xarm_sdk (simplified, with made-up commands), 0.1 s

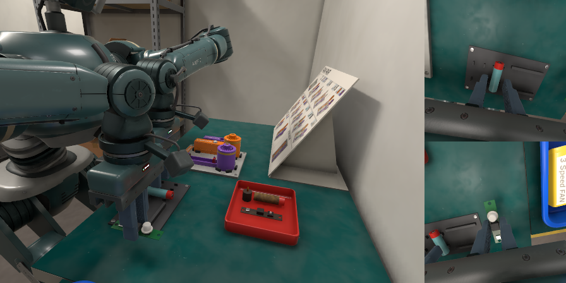R 348 -227 852, 0 -1 -100, 0 -100 1, 17. L 314 -83 850, -1 -1 -100, 0 -100 1, 28. Base. Camera 529 -477 1114, -23 90 -37, 96 27 4
right.set_servo_cartesian([347.8, -227.0, 851.9, 179.7, 0.2, 0.1])
right.set_gripper_position(132)
left.set_servo_cartesian([314.2, -83.1, 850.2, 179.3, 0.6, -0.1])
left.set_gripper_position(218)
base.move(0.0, 0.0, 0.0)

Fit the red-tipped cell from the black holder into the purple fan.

right.set_gripper_position(101)
left.set_servo_cartesian([314.2, -83.5, 846.7, 179.2, 0.7, -0.1])
base.move(-0.1, 0.0, 0.0)
